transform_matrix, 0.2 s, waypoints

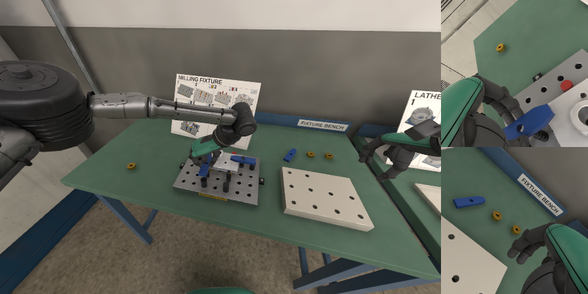R 380 -422 174, 0 0 -100, 98 -18 0, 48, tips 15 15 124, 24 78 126, 6 78 125, -10 40 66, -21 39 60. L 474 35 103, 1 2 -100, -26 -97 -2, 20, tips 15 -30 124, 23 -65 125, 6 -65 125, -10 -42 56, -22 -41 51. Base. Head -2 35. Camera 130 -4 473, 75 -2 -66, -3 -100 0
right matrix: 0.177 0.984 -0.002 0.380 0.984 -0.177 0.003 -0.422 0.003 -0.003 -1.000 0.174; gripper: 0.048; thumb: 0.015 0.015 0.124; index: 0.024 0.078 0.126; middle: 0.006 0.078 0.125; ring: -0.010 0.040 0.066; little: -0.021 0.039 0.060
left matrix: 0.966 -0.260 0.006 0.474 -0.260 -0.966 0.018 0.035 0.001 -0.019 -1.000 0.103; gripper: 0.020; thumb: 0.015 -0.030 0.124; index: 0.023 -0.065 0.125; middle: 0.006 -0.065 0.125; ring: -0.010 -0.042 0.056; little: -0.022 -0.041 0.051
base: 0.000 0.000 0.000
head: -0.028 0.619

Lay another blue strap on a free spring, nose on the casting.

right matrix: 0.177 0.984 -0.002 0.380 0.984 -0.177 0.003 -0.421 0.002 -0.003 -1.000 0.174; index: 0.024 0.079 0.125
left matrix: 0.965 -0.261 0.004 0.474 -0.261 -0.965 0.013 0.034 0.000 -0.014 -1.000 0.102; gripper: 0.005; thumb: 0.018 -0.056 0.114; index: 0.022 -0.053 0.121; middle: 0.006 -0.053 0.119; ring: -0.011 -0.042 0.056; little: -0.021 -0.041 0.051
